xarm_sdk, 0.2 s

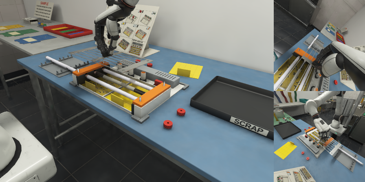R 578 111 130, -2 3 -100, 0 100 3, 11, tips 22 50 175, 34 82 177, 10 81 178, -15 61 80, -31 59 72. Base. Camera 69 -472 380, 67 55 -50, 64 -77 1
arm.set_servo_cartesian([578.2, 111.2, 130.0, 178.1, -1.2, -179.9])
arm.set_gripper_position(67)
arm.move_thumb(22.4, 49.8, 175.5)
arm.move_index(33.8, 82.5, 177.3)
arm.move_middle(9.6, 81.2, 177.7)
arm.move_ring(-14.6, 60.7, 79.7)
arm.move_little(-31.1, 59.3, 72.3)
base.move(0.0, 0.0, 0.0)

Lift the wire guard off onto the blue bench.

arm.set_servo_cartesian([601.5, 159.2, 131.0, 177.6, -0.5, -180.0])
arm.set_gripper_position(0)
arm.move_thumb(23.5, 65.8, 170.3)
arm.move_index(32.4, 74.8, 174.6)
arm.move_middle(8.7, 71.2, 173.0)
arm.move_ring(-14.9, 61.2, 79.3)
arm.move_little(-30.5, 59.3, 72.3)
